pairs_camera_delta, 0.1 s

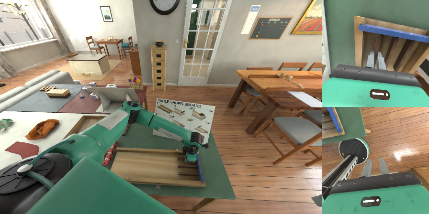R 464 266 301, 0 76 65, 100 3 -3, 24. L 165 335 692, -6 76 64, -5 64 -77, 9. Base. Head 26 40. Camera 739, 0 -76 -65

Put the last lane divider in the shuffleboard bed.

R: position x=+0 y=+0 z=+0 | L: position x=+5 y=+1 z=+0 grip=-9 | base forward=+0 left=+0 turn_left=+0.0 | head pan=-0.1 tilt=+0.0
